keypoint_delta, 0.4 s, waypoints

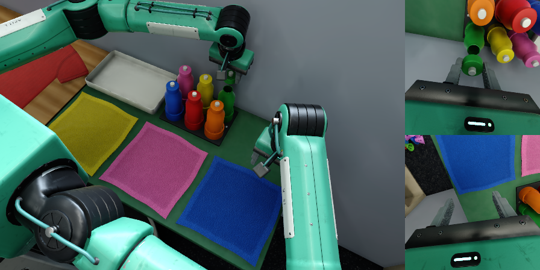R 190 630 285, -1 100 1, -83 -2 55, 77. L 105 626 582, 10 98 19, -88 0 47, 39. Base. Camera 841, 3 86 51, 100 -4 0

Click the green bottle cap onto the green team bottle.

R500500500 L500503501509500495492500504 B500500500
